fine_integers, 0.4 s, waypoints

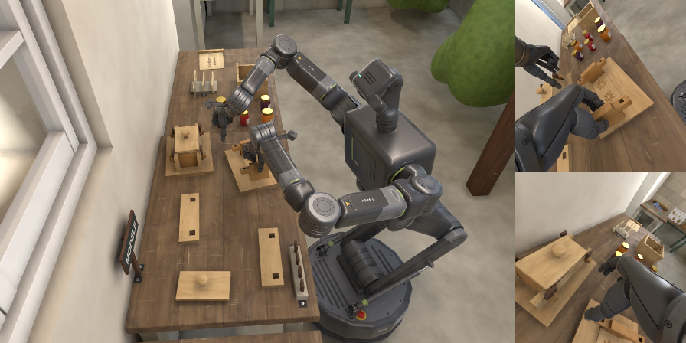R 513 -364 131, 21 0 -98, 2 -100 0, 82, tips 15 -2 125, 24 95 126, 7 95 125, -10 40 66, -22 39 60. L 428 -149 104, 5 10 -99, 7 99 11, 13, tips 16 -33 124, 24 -61 125, 6 -60 125, -10 -41 57, -21 -41 51. Base. Camera 744 803 1035, -22 -69 -69, -95 32 -1
51338,-36423,13077,-31208,-316,-3351,8239,1459,-208,12483,2371,9514,12556,669,9547,12509,-1005,3992,6610,-2164,3868,5970,42786,-14903,10439,1129,30937,1615,1274,1562,-3295,12411,2384,-6114,12531,638,-6025,12541,-952,-4055,5716,-2144,-4054,5143,0,0,0

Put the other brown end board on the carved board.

51338,-36444,13103,-31208,-323,-3359,8230,1468,-197,12486,2362,9441,12548,663,9562,12592,-1010,3983,6612,-2106,3914,5949,41309,-18266,8741,174,30763,1926,0,1731,-5264,11729,2254,-5230,12248,570,-5012,12111,-1034,-4224,5612,-2154,-4177,5091,-1,1,0
